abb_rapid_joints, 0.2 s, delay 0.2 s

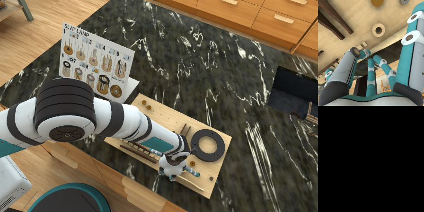R joints 36 61 84 0 35 131, 543 -346 46, 0 0 -100, -97 -23 0, 13, tips 0 -15 147, 111 -36 131, 9 11 147, -8 12 147, -112 -37 129. Torso joints 913. Base. Camera 268 -444 954, 45 32 -83, 66 -75 7
MoveAbsJ [35.6,61.1,83.7,-0.2,35.2,131.2], vmax, fine, tool0;
g_MoveTo 12.9;
Set_thumb [0.0,-14.6,146.6];
Set_index [111.3,-36.1,130.7];
Set_middle [8.7,11.3,146.9];
Set_ring [-8.2,11.9,146.6];
Set_little [-112.5,-36.8,129.5];
Set_torso [913.4];
Set_base [0.0,0.0,0.0];

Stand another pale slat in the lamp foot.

MoveAbsJ [35.8,64.0,81.7,-0.3,34.2,131.0], vmax, fine, tool0;
g_MoveTo 12.7;
Set_thumb [0.0,-14.7,146.6];
Set_index [113.1,-36.6,128.8];
Set_middle [8.7,11.2,146.9];
Set_ring [-8.2,12.1,146.6];
Set_little [-111.8,-36.0,129.5];
Set_base [-0.1,0.1,0.0];
